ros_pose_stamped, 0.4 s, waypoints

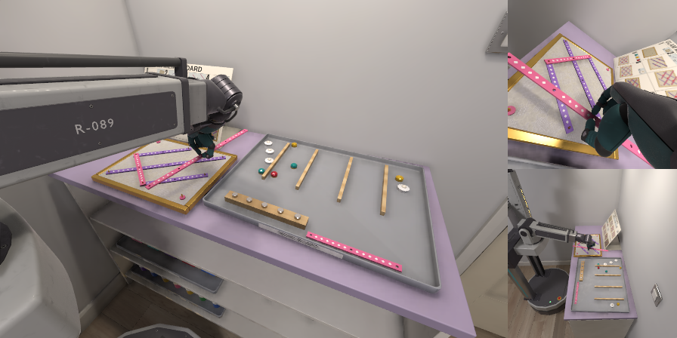R 556 94 75, -2 -6 -100, 16 99 -6, 0, tips 19 35 105, 19 59 104, 7 33 75, -8 30 68, -17 31 61. Base. Camera 124 -349 458, 69 42 -58, 51 -86 -1
pose: {position: {x: 0.5564, y: 0.0940, z: 0.0752}, orientation: {x: -0.081, y: -0.996, z: 0.031, w: 0.009}}
gripper: {position: 0.0000}
thumb: {thumb_x: 0.0186, thumb_y: 0.0348, thumb_z: 0.1047}
index: {index_x: 0.0191, index_y: 0.0590, index_z: 0.1037}
middle: {middle_x: 0.0066, middle_y: 0.0328, middle_z: 0.0755}
ring: {ring_x: -0.0078, ring_y: 0.0297, ring_z: 0.0681}
little: {little_x: -0.0171, little_y: 0.0313, little_z: 0.0607}
base: {forward: 0.0000, left: 0.0000, turn_left: 0.000}

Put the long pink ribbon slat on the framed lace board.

pose: {position: {x: 0.5184, y: 0.1537, z: 0.0759}, orientation: {x: 0.146, y: -0.989, z: 0.027, w: 0.019}}
thumb: {thumb_x: 0.0176, thumb_y: 0.0363, thumb_z: 0.1027}
index: {index_x: 0.0197, index_y: 0.0557, index_z: 0.1019}
middle: {middle_x: 0.0065, middle_y: 0.0327, middle_z: 0.0760}
ring: {ring_x: -0.0080, ring_y: 0.0300, ring_z: 0.0665}
little: {little_x: -0.0169, little_y: 0.0315, little_z: 0.0612}
base: {forward: 0.0002, left: -0.0001, turn_left: 0.000}
